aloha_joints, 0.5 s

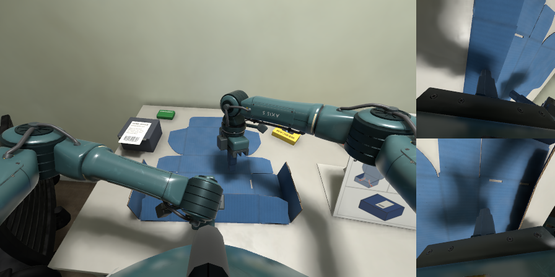R joints 78 15 -94 66 -86 89 -57, 483 -74 48, -28 -2 -96, -91 -31 27, 0. L joints 73 17 -104 119 -137 89 17, 358 8 47, 41 -1 -91, 91 -2 41, 0. Torso joints 382. Base. Head 0 44. Camera 111 0 534, 72 0 -70, 0 -100 0
[1.272, 0.295, -1.810, 2.085, -2.395, 1.554, 0.291, 0.00, 1.353, 0.266, -1.640, 1.160, -1.505, 1.560, -0.997, 0.00, 0.382, 0.000, 0.000, 0.000, 0.001, 0.769]

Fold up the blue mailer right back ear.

[1.268, 0.295, -1.812, 2.078, -2.392, 1.547, 0.287, 0.00, 1.387, 0.560, -1.638, 1.329, -1.616, 1.464, -1.907, 0.00, 0.382, 0.000, 0.000, 0.000, 0.000, 0.769]
